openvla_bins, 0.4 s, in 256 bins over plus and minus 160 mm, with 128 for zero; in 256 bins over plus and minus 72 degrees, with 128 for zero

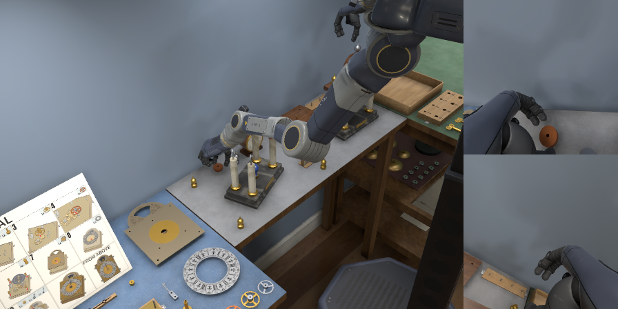R 400 -414 1657, 6 77 63, -60 -48 64, 42, tips 14 18 124, 24 75 125, 6 75 125, -10 40 66, -22 39 59. L -47 26 1602, 10 68 73, 97 10 -23, 42, tips 15 -18 124, 23 -75 125, 6 -75 125, -10 -40 67, -22 -39 60. Base. Camera 1889, -7 -77 -63

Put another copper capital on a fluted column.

142 119 134 129 133 132 112 128 128 128 128 128 128 128 128 128 128 128 128 128 128 128 129 129 129 128 128 128 112 128 128 128 128 128 128 128 128 128 128 128 128 128 128 128 128 128 128
